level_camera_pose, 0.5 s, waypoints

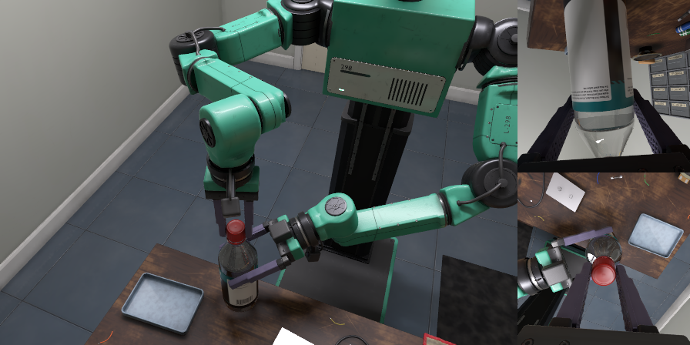R -42 546 419, 0 100 0, -100 0 5, 34. L -56 651 416, -90 34 -26, 28 0 -96, 71. Camera 1540, 0 70 72, 100 0 0
R490636355500600500400500505034 L486663354410534474528500404071

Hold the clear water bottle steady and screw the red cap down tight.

R490637355500600500405500531024 L486663354410534474527500404062
